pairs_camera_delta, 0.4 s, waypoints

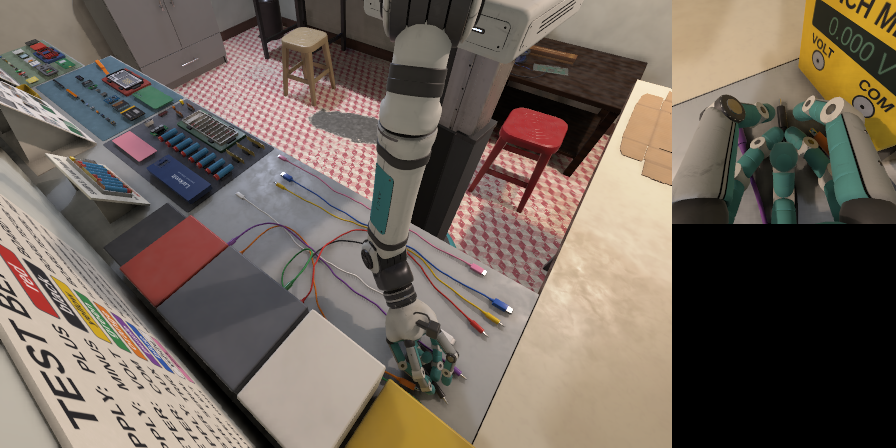R 180 290 595, 35 94 -3, -69 28 67, 23, tips 0 -29 146, 28 -9 147, 5 7 146, 12 -17 93, -8 -2 146. Base. Camera 669, -3 -60 -80

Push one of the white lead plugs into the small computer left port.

position x=+0 y=-3 z=-4 rotation rx=+0.2 ry=-0.1 rz=+0.0 grip=-1 thumb thumb_x=+0 thumb_y=+0 thumb_z=+0 index index_x=+0 index_y=+0 index_z=+0 middle middle_x=-5 middle_y=+1 middle_z=-1 ring ring_x=+0 ring_y=+0 ring_z=+0 little little_x=+2 little_y=+4 little_z=-1 | base forward=+0 left=+0 turn_left=+0.0
